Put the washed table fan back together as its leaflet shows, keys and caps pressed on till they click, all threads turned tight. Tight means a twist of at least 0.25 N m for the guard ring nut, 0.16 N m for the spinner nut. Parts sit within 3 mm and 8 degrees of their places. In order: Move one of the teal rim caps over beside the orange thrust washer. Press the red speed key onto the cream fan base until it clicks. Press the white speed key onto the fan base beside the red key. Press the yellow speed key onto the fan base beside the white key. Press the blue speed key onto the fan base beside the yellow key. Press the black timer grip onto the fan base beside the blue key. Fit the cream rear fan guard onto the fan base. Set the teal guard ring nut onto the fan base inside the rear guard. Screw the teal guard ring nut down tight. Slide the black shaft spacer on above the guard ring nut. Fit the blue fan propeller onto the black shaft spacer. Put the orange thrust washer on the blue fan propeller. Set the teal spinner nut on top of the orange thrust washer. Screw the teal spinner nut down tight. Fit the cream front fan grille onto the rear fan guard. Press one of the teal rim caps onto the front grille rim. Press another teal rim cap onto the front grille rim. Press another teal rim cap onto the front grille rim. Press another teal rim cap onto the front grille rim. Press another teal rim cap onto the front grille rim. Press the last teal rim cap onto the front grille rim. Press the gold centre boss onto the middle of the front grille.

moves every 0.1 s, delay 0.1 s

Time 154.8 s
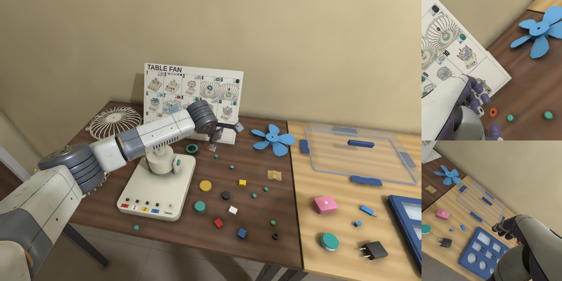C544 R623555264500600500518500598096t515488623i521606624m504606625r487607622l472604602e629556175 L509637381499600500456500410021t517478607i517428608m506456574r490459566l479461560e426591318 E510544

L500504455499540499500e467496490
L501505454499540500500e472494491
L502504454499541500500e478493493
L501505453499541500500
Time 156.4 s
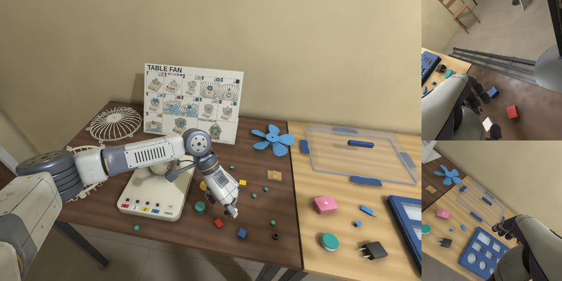C544 R623555264500600500518500598096t515488623i521606624m504606625r487607622l472604602e629556175 L510645323500600500430500572021t517478607i517427608m506456574r490460566l479461560e419592315 E510544

L500518491500516501500
L501508497499508501500
L500501500
hold
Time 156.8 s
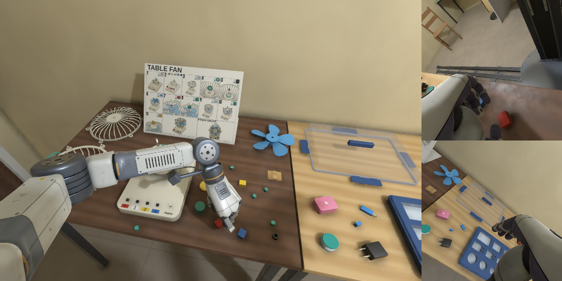C544 R623555264500600500518500598096t515488623i521606624m504606625r487607622l472604602e629556175 L510651320499600500445500583021t517478607i517427608m506456574r490460566l479461560e424594315 E510544

hold
L499512500501500499500
L499523500
L499529499
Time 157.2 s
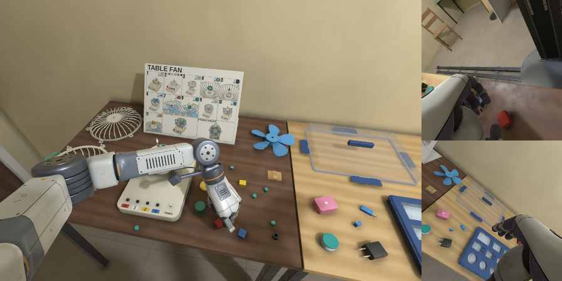C544 R623555264500600500518500598096t515488623i521606624m504606625r487607622l472604602e629556175 L510653320500600500445500584021t517478607i517427608m506456574r490460566l479461560e424595315 E510544

L500524500
L500515500
hold
L500501500
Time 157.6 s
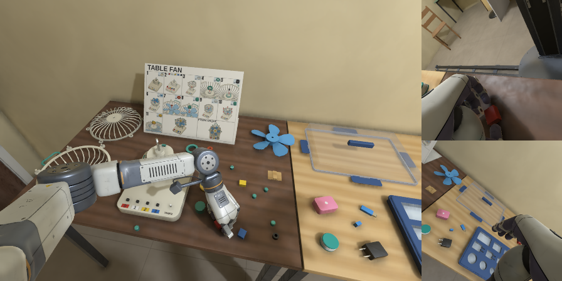C544 R623555264500600500518500598096t515488623i521606624m504606625r487607622l472604602e629556175 L510661320500600500445500584021t517478607i517427608m506456574r490460566l479461560e425599313 E510544

Lt500495500i500505500
hold
Li500505500
Li500505500
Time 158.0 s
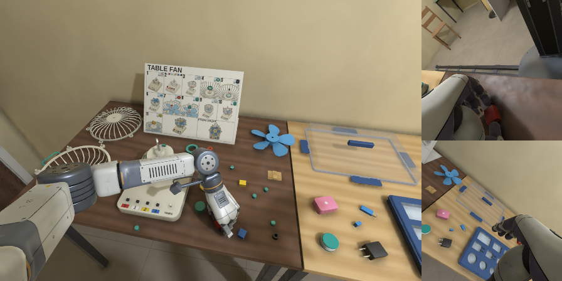C544 R623555264500600500518500598096t515488623i521606624m504606625r487607622l472604602e629556175 L510661320500600500445500584015t517474607i517432608m506456574r490460566l479461560e425599313 E510544

Lt500499500i500505500
Lt501498500i501505500
Lt501497500i501506500
Lt500499499i500502499r500500499
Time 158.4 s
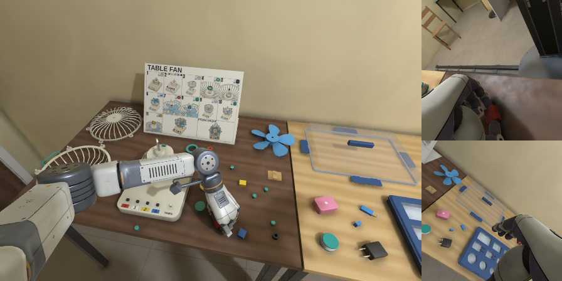C544 R623555264500600500518500598096t515488623i521606624m504606625r487607622l472604602e629556175 L510661320500600500445500584011t517473607i518437609m506456574r490460566l479461560e425599313 E510544

Lt500496497i501505496m500500497r500500498l500500498
Lt500492496i501508495r500500497
Lm500500497r500500497l501500497
Lt500491497i502511496m500500497r500500497
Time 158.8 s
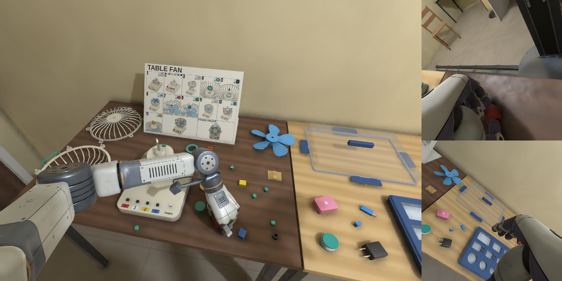C544 R623555264500600500518500598096t515488623i521606624m504606625r487607622l472604602e629556175 L510661320500600500445500584010t518471606i518437608m506456571r490460564l479461558e425599313 E510544

Lm500500497r500500497l501500497
Li502511495m500500497r500500497
Lm500500497r500500497l500500498
Lm500500497r500500497l500500498
L500495500
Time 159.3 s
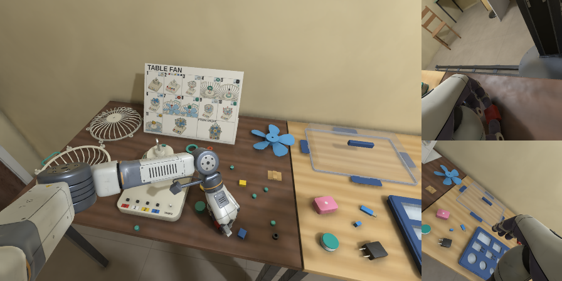C544 R623555264500600500518500598096t515488623i521606624m504606625r487607622l472604602e629556175 L510661320500600500445500584010t517471607i518437609m506456567r491460560l479460554e425599313 E510544

L500486500m500500497r499499498l500499498
L494477501
L483473504
L472476507500493500500m500499499r500499499l500499499e468484497
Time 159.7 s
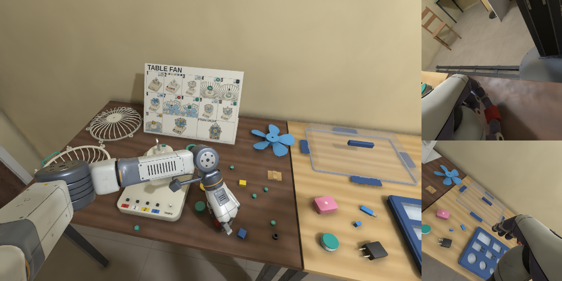C544 R623555264500600500518500598096t515488623i521606624m504606625r487607622l472604602e629556175 L508656320500600500445500584010t517471607i518437609m506456564r490460557l479459552e422596314 E510544

L466483508500483500500
L461489509499472500500
L456492510499465500500r500498499
L450492511500461500500
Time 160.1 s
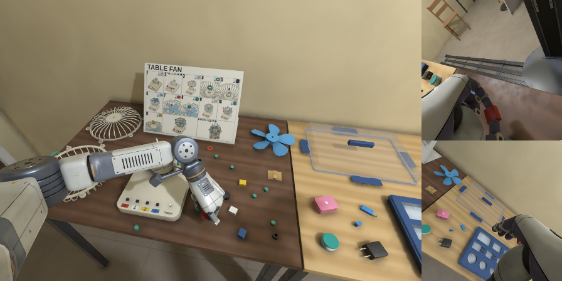C544 R623555264500600500518500598096t515488623i521606624m504606625r487607622l472604602e629556175 L498649323500600501431500572010t517471607i518437609m506455563r490459557l478459552e410592310 E510544

L446492512500461500500
L443492513500461500500
L443493513499461500500e451471456
L445494513500461500500e457467457
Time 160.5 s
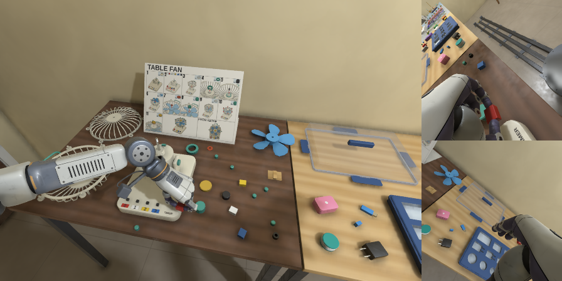C544 R623555264500600500518500598096t515488623i521606624m504606625r487607622l472604602e629556175 L475646328500600500403500523010t517471607i518437609m506455563r490457556l478459551e383583292 E510544

L449494512500461500500
L453495511500461500500
L456495510500461500500
L460496509500461500500
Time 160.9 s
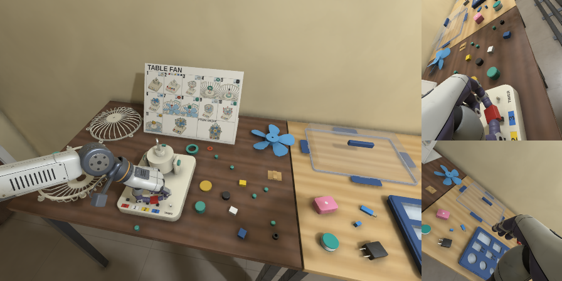C544 R623555264500600500518500598096t515488623i521606624m504606625r487607622l472604602e629556175 L456644333500600500404500472010t517471607i518437609m506455563r490457556l478459551e371571277 E510544

L465497508500461500500
L471498507500460500500
L476499506500460500500
L481500504500460500500
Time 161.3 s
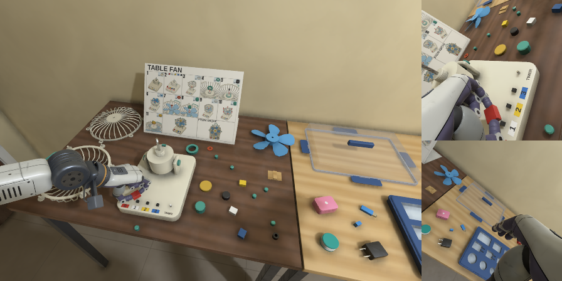C544 R623555264500600500518500598096t515488623i521606624m504606625r487607622l472604602e629556175 L443643336500600500430500429010t517471607i518437609m506455563r490457556l478459551e367565269 E510544

L484501504500460500500
L486502504500464500500
L487504505501472500500
L489511503500482500500
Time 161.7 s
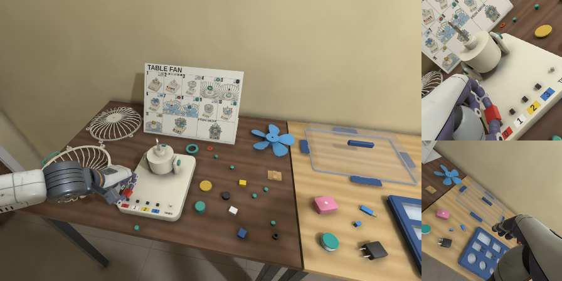C544 R623555264500600500518500598096t515488623i521606624m504606625r487607622l472604602e629556175 L437643337501600500471500404010t517471607i518437609m506455563r490457556l478459551e367565268 E510544

L494519501
L498519500
L500512500
hold
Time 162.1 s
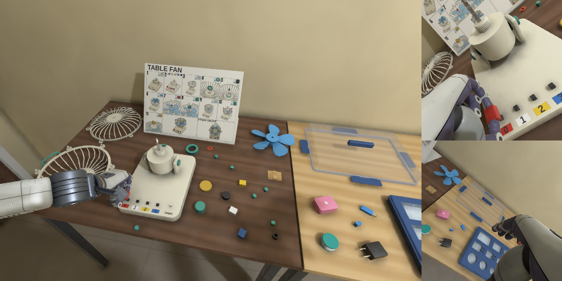C544 R623555264500600500518500598096t515488623i521606624m504606625r487607622l472604602e629556175 L435649338501600500481500402010t517471607i518437609m506455563r490457556l478459551e368568269 E510544

hold
hold
L500503500500501500500
L500507501500503500500
L500509500
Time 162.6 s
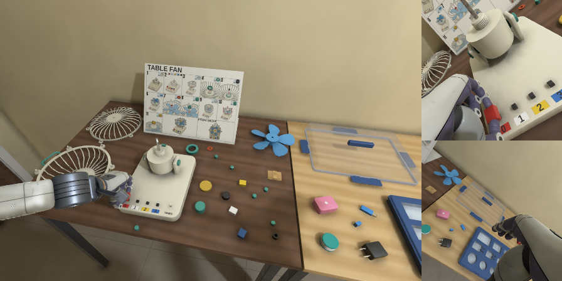C544 R623555264500600500518500598096t515488623i521606624m504606625r487607622l472604602e629556175 L435650338501600500481500402010t517471607i518437609m506455563r490457556l478459551e368568269 E510544

L500508500
hold
hold
hold
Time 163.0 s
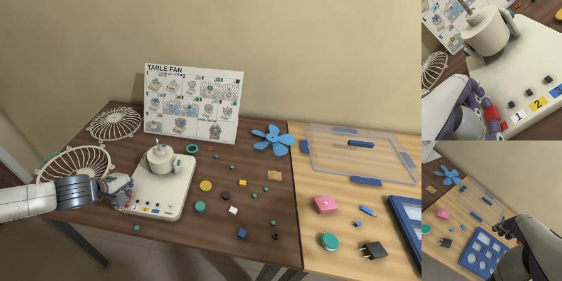C544 R623555264500600500518500598096t515488623i521606624m504606625r487607622l472604602e629556175 L435653338501600500479500402010t517471607i518437609m506455563r490457556l478459551e368569270 E510544

L500503500t500489495i502512494
L500506500t500486493i503516491
L500508500t500485493
L500509500t501484492i504517490
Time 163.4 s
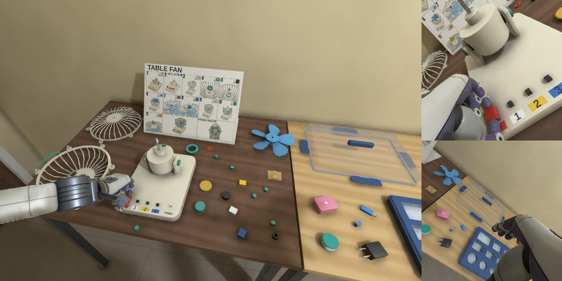C544 R623555264500600500518500598096t515488623i521606624m504606625r487607622l472604602e629556175 L435654338501600500479500402010t517471607i518437608m506455563r490457556l478459551e368570270 E510544

L500509500
L500507500
L500502500
L500498500
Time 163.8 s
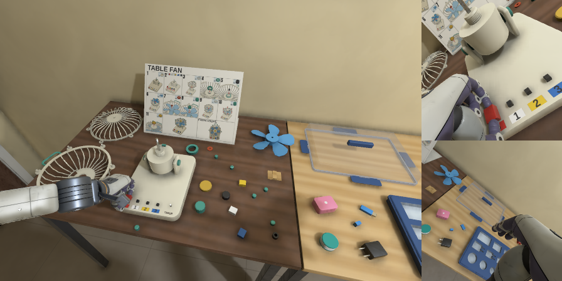C544 R623555264500600500518500598096t515488623i521606624m504606625r487607622l472604602e629556175 L435654338501600500479500402010t517471606i518437608m506455563r490457556l478459551e368570271 E510544

L500497500
L500497500
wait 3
Lt500491496i501509496
Lt500500499i500501500
Lt500502500i500498500
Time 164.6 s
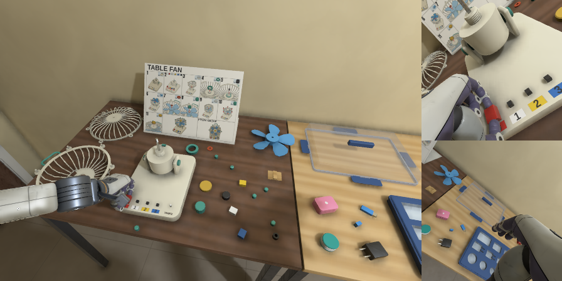C544 R623555264500600500518500598096t515488623i521606624m504606625r487607622l472604602e629556175 L435653337501600500479500402010t517471607i518437609m506455563r490457556l478459551e368570270 E510544

Lt500505500i500496500
Lt499508500i499490499m500501503r500501502l500501501
Lt499508501i499492499m500500506r500503503l500501504
Lt499502499i499495499m500502507r500502506l500501503
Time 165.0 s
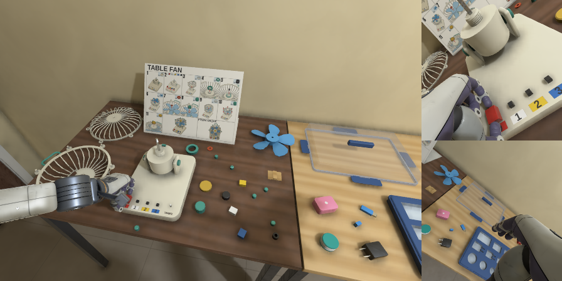C544 R623555264500600500518500598096t515488623i521606624m504606625r487607622l472604602e629556175 L435653338501600500479500402020t517478607i517430609m506456565r490458557l478459552e368569270 E510544

Lt500499499i500500499m500500506r500501504l501501505
Lm500500505r500500503l501501504
Lr500500502l501501504
Lm500500502r500500502l500500502
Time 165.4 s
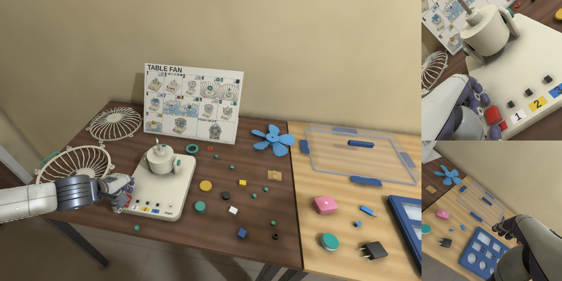C544 R623555264500600500518500598096t515488623i521606624m504606625r487607622l472604602e629556175 L435653338501600500479500402022t517479607i517428607m506456573r490460562l479461558e368570270 E510544

Lr500500502
Lm500500501r500500502l500500501
L500498500r500500502
L502489499
L506480498500502500500
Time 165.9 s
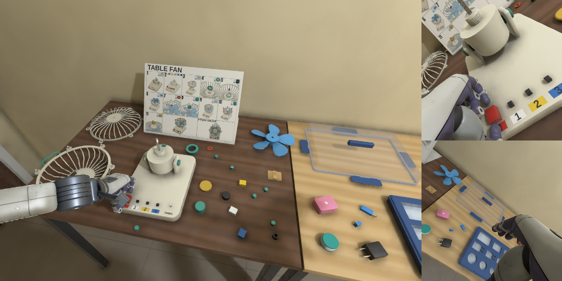C544 R623555264500600500518500598096t515488623i521606624m504606625r487607622l472604602e629556175 L435652337501600500479500402021t517478607i517428607m506456574r490460566l479461560e368569270 E510544

L520481492500512500500
L536489485500523500500
L548497479500531500500
L553499477500533500500e509514517
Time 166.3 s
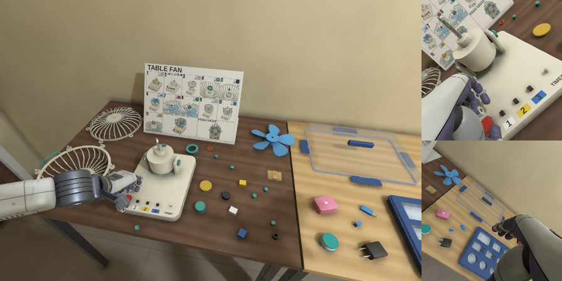C544 R623555264500600500518500598096t515488623i521606624m504606625r487607622l472604602e629556175 L447647333500600500456500410021t517478607i517428607m506456574r490460566l479461560e368570271 E510544

L556500478500534500500
L557499480500534500500
L558500484500535500500
L558500488500535499500
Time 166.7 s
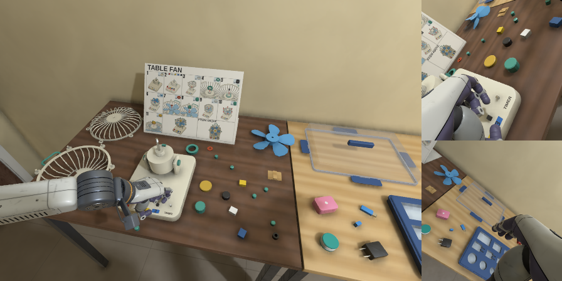C544 R623555264500600500518500598096t515488623i521606624m504606625r487607622l472604602e629556175 L468647325500600500422499438021t517478607i517428607m506456574r490460566l479461560e374577280 E510544

L559500494500536499500
L560500498500536500500
L561500504500536500500e548515551
L560500508500535500500
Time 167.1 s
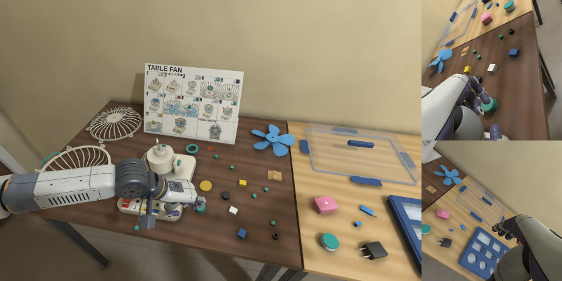C544 R623555264500600500518500598096t515488623i521606624m504606625r487607622l472604602e629556175 L490647323500600500402500480021t517478607i517428607m506456574r490460566l479461560e389585297 E510544

L558500513500536500500
L555500514500536500500
L550501513500535500500
L544503511500532499500
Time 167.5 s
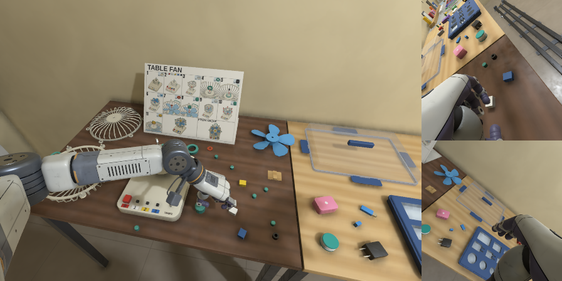C544 R623555264500600500518500598096t515488623i521606624m504606625r487607622l472604602e629556175 L509647327499600499402499520021t517478607i517428607m506456574r490460566l479461560e406588310 E510544

L535508508500525499500
L525512506500517499500
L513511503500509500500
L505505502
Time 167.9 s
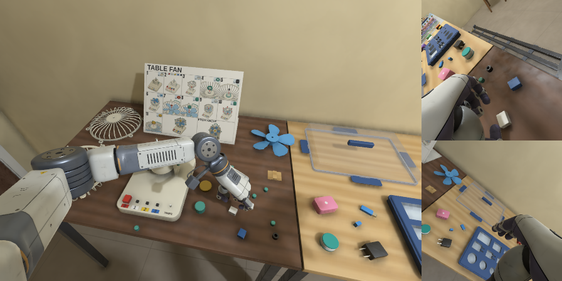C544 R623555264500600500518500598096t515488623i521606624m504606625r487607622l472604602e629556175 L521650330500600499412500548021t517478607i517428607m506456574r490460566l479461560e425591317 E510544

L501501501
hold
hold
L499512500501499500500
L498522500501499499500
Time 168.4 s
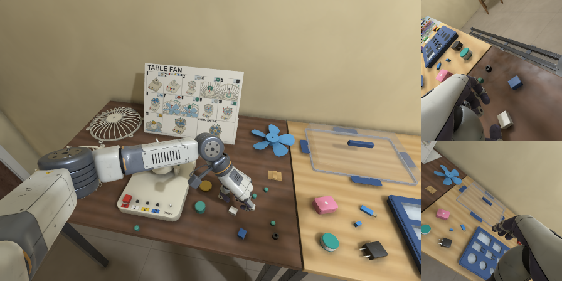C544 R623555264500600500518500598096t515488623i521606624m504606625r487607622l472604602e629556175 L522651331500600499413500550021t517478607i517428607m506456574r490460566l479461560e428592318 E510544

L498529499
L499524500
L500516500e502503499
L500506500501500500500e501499501
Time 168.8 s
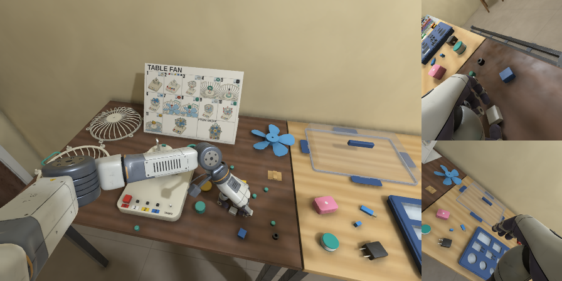C544 R623555264500600500518500598096t515488623i521606624m504606625r487607622l472604602e629556175 L521660331500600500413500549021t517478607i517428607m506456574r490460566l479461560e428596315 E510544

L500501500
Lt501495500i501505500
hold
Li500505500
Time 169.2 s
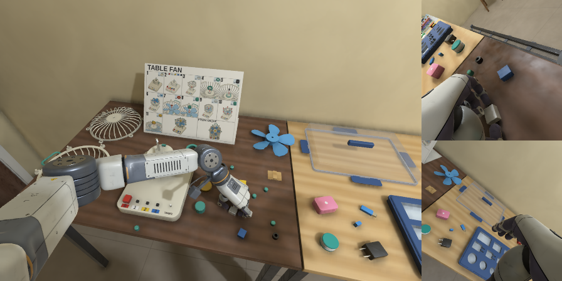C544 R623555264500600500518500598096t515488623i521606624m504606625r487607622l472604602e629556175 L521661331500600501413500549018t517476607i517431607m506456574r490460566l479461560e428596316 E510544

Lt500498500i500505501
hold
Lt500498500i501505500
Lt500497500
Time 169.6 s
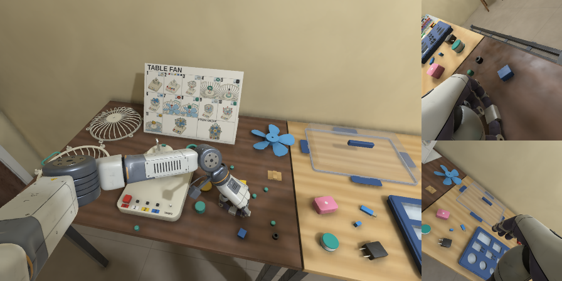C544 R623555264500600500518500598096t515488623i521606624m504606625r487607622l472604602e629556175 L521661331500600501413500549012t517473607i517436608m506456574r490460566l479461560e428596316 E510544

Lt500498499i500503498m500500499l500500499
Lt501495497i501506496m500500497r500500498l500500497
Lt501492496i502509495r500500497l501500497
Lm500500497
